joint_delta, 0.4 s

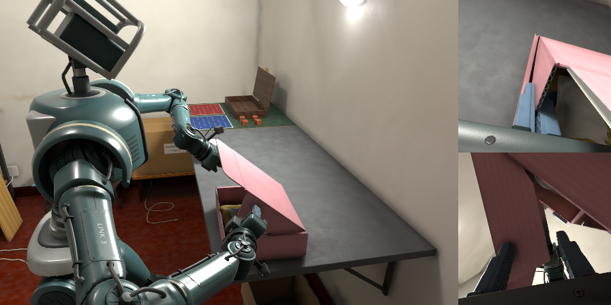R joints 33 72 -62 117 -14 25 -159, 408 -142 148, 35 92 -17, -64 10 -76, 55. L joints 77 48 -99 138 19 -83 94, 439 136 142, 77 -6 -63, -7 -100 2, 3. Torso joints 390. Base. Camera 202 -875 666, 19 90 -40, 98 -21 0

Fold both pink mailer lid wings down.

R525507499488487550528527 L500497499498502496500502 B500500500
